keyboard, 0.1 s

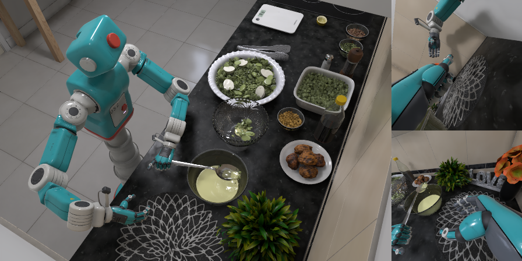R -190 836 350, 41 50 76, 79 23 -58, 41, tips 10 6 82, 14 56 82, 3 56 82, -8 56 81, -18 58 72. L -161 958 504, -15 83 -53, 29 55 78, 0, tips 36 -66 51, 15 -31 37, 3 -30 35, -8 -28 32, -20 -28 31. Camera 1936, -4 82 58, 100 4 0

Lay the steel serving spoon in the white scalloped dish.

L> a1 r3 s1
